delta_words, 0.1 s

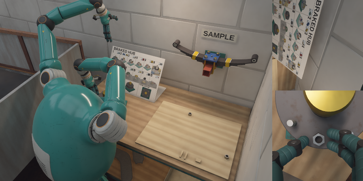R -280 887 1128, 28 96 1, 3 0 -100, 30, tips 0 -24 145, 12 23 147, -12 23 147. L -169 572 1396, 29 87 40, 26 -47 84, 126, tips 0 86 138, 12 -85 140, -12 -86 139. Base. Camera 1010, -2 61 79, 100 4 0

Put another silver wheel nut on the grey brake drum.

R up 3 tipleft 2 open 1t500500500i500500500m500499500 L right 0t500500500i500501501m500500500
